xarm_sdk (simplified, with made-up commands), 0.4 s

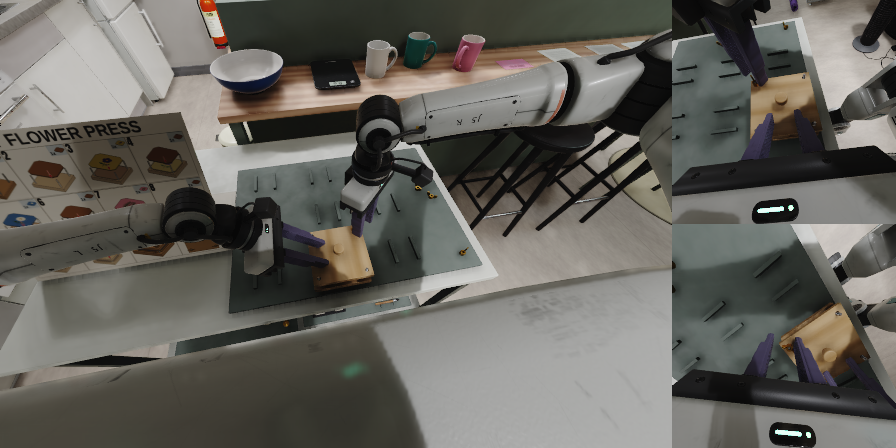R 408 -127 77, 0 -1 -100, -72 70 -1, 38. L 354 -16 75, 1 -66 -75, -100 -1 0, 38. Base. Head -10 57. Camera 137 -13 527, 53 -10 -84, -18 -98 0
right.set_servo_cartesian([408.3, -127.1, 77.3, -179.7, -0.7, -134.3])
right.set_gripper_position(250)
left.set_servo_cartesian([354.1, -15.9, 74.7, -179.7, -41.5, -89.7])
left.set_gripper_position(254)
base.move(0.0, 0.0, 0.0)
head.move(-10.5, 57.4)

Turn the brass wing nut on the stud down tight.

right.set_servo_cartesian([441.8, -113.4, 76.9, -180.0, -0.3, -134.2])
right.set_gripper_position(251)
left.set_servo_cartesian([353.2, -14.5, 62.9, -180.3, -40.3, -89.2])
base.move(0.1, 0.1, 0.0)
head.move(-10.4, 57.3)
